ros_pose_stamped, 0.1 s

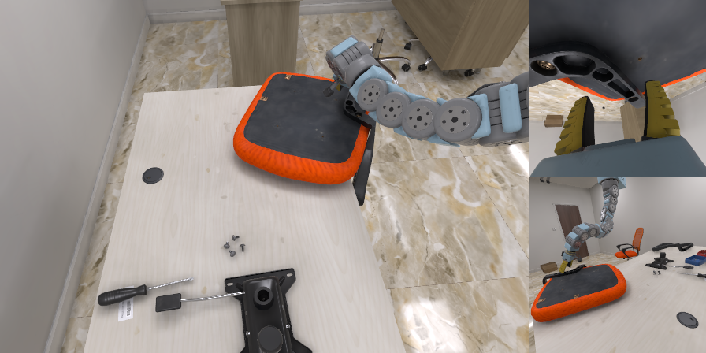R 718 -174 119, 15 -51 -85, 95 30 -1, 77. Base. Camera 47 593 854, 54 -32 -78, -52 -85 -2
pose: {position: {x: 0.7177, y: -0.1742, z: 0.1186}, orientation: {x: 0.568, y: 0.775, z: -0.169, w: 0.218}}
gripper: {position: 0.0768}
base: {forward: 0.0000, left: 0.0000, turn_left: 0.000}

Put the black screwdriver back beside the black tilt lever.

pose: {position: {x: 0.7187, y: -0.1742, z: 0.1415}, orientation: {x: 0.567, y: 0.776, z: -0.169, w: 0.218}}
gripper: {position: 0.0764}
base: {forward: 0.0000, left: 0.0001, turn_left: 0.001}
